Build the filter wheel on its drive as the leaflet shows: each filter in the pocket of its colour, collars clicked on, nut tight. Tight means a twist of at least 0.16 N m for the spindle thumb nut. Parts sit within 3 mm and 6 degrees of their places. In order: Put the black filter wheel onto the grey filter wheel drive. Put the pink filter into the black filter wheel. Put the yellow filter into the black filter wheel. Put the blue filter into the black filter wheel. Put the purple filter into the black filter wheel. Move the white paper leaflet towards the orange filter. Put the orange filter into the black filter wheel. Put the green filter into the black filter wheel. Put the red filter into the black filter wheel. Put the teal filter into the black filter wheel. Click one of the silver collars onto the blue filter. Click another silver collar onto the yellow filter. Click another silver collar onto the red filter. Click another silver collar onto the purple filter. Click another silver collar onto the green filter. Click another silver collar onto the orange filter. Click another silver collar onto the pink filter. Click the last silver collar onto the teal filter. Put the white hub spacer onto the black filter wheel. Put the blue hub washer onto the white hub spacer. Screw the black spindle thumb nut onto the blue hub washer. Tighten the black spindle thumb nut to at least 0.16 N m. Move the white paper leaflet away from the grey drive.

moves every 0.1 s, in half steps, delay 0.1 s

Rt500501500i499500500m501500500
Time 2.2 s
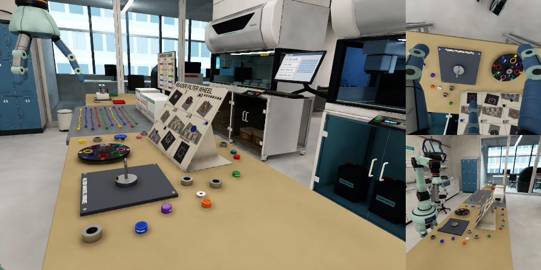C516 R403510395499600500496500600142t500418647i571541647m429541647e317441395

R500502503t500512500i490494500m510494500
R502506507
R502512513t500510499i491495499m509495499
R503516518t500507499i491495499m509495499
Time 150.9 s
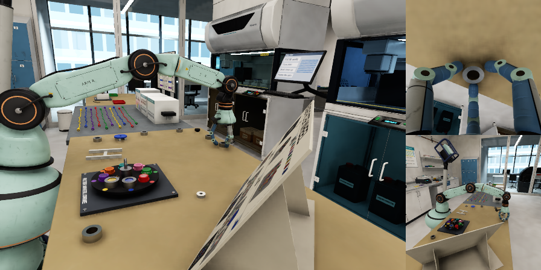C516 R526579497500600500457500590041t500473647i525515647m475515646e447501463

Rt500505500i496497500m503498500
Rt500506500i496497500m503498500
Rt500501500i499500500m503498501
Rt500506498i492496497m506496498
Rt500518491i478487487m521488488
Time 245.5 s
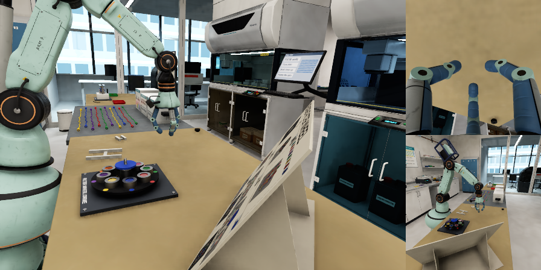C516 R470560471503600502455500589044t500469646i526515646m475515646e400448443

R532510606504506498500
R532510608504508498500
R531510607505508497500
R529510606504506498500
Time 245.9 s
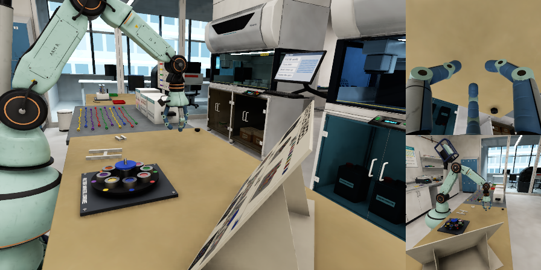C516 R477562494504600503460499592044t500469646i526515646m475515646e409454453

R531510607504506498500
R532512606504508498500
R531512604504508498500
R531510604504508498500
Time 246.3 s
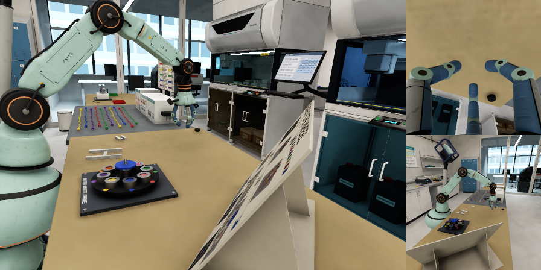C516 R484564517505600504465498594044t500469646i526515646m475515646e417464464

R531510607504506498500
R532510606504506498500
R528510599
R526510589504502498500
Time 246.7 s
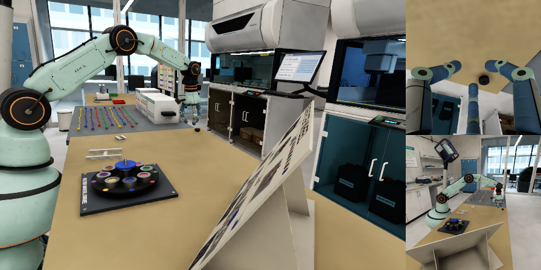C516 R491566540506600506470496595044t500469646i526515646m475515646e424480478

R521508569
R516506549501502498500
R509504526
hold
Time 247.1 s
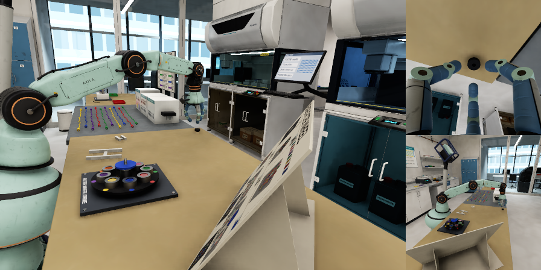C516 R495567554506600506471496596044t500469646i526515646m475515646e429500488

R502500501
hold
hold
R503510503
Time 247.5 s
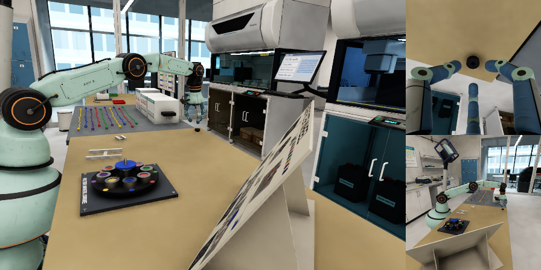C516 R495567555507600507471496596044t500469646i526515646m475515646e430502489

R508526507
R509542508
R509548508
R505544504
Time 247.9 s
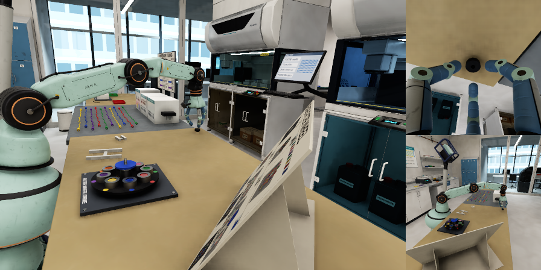C516 R496574556506600507471496596044t500469646i526515646m475515646e431507490

R502532501t500502500i499500500m501499500
R494518495499500502500t500504500i496498500m504498500
R485506484495498506500t500504500
R479498479492498509500t500504500m503498500
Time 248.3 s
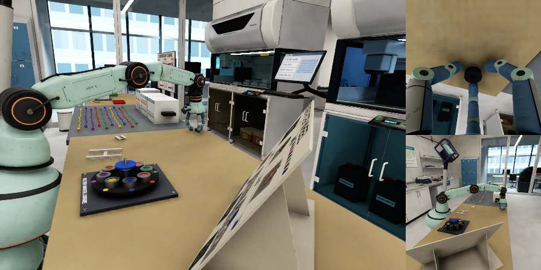C516 R496580555505600506471496596039t500472646i524514646m476514646e431510491

R479498479491500508500i497499499m503498499
R485500484492502506500t500507497i491495496m510494496
Rt500500501i500500501m501500500
Rt500504499i496497499m504498499
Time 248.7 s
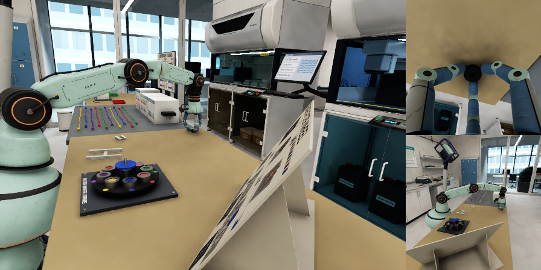C516 R492580551500600500471500596027t500478645i518511644m483510645e431507490

Rt500508497i491495496m509495496
Rt500512495i486492493m514492493
hold
R500488497m512493494
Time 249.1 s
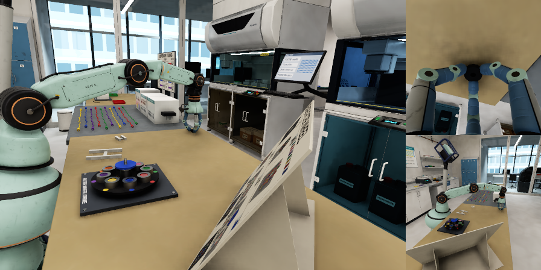C516 R492580551500600500471500596024t500479645i517510644m484509644e431508490

R498472493
R494462473500498500500
R485462447
R477468421500498500500
